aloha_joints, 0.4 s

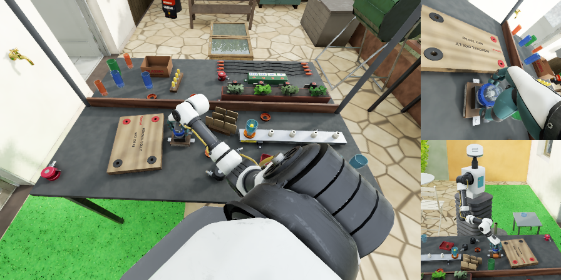R joints 16 16 90 27 -71 -18, 526 -303 882, 0 -1 -100, 95 30 0, 62, tips 15 8 124, 24 85 125, 6 85 125, -10 40 66, -21 39 60. Torso joints 437. Base. Head -43 54. Camera 45 -54 1530, 43 -40 -81, -68 -73 0
[0.286, 0.285, 1.567, 0.468, -1.233, -0.315, 0.64, 0.015, 0.008, 0.124, 0.024, 0.085, 0.125, 0.006, 0.085, 0.125, -0.010, 0.040, 0.066, -0.021, 0.039, 0.060, 0.437, 0.000, 0.000, 0.000, -0.750, 0.943]

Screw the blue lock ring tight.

[0.526, 0.371, 1.239, 0.922, -1.524, -1.152, 0.65, 0.015, 0.009, 0.124, 0.023, 0.086, 0.125, 0.006, 0.086, 0.125, -0.010, 0.040, 0.066, -0.021, 0.039, 0.059, 0.437, 0.000, 0.000, 0.000, -0.750, 0.943]
